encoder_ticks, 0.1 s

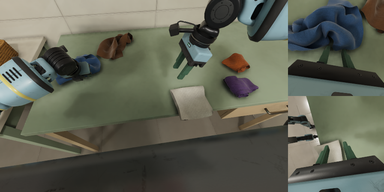R joints 137 48 -109 110 108 -69 -33, 482 -184 953, 1 25 -97, 100 1 1, 45. L joints 91 40 -72 93 45 -74 59, 638 235 821, 50 4 -87, 10 -100 1, 37. Torso joints 392. Base. Head -8 58. Camera 188 -10 1280, 52 -7 -85, -14 -99 0
3611,2598,807,3303,3277,1261,1668,45,3081,2500,1232,3106,2556,1204,2716,37,392,0,0,2048,1957,2709

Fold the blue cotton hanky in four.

3611,2598,807,3303,3277,1261,1668,45,3079,2503,1232,3110,2550,1208,2720,0,392,0,0,2048,1958,2708
